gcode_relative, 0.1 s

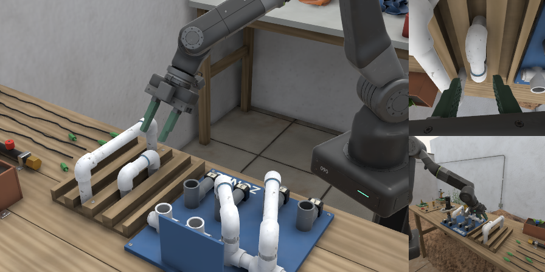R 587 -237 133, 58 4 -82, -34 92 -19, 42. Camera 1078 638 729, -50 -69 -52, -81 59 -1

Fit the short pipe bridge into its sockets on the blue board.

G91 G1 X6.7 Y1.6 Z-9.4
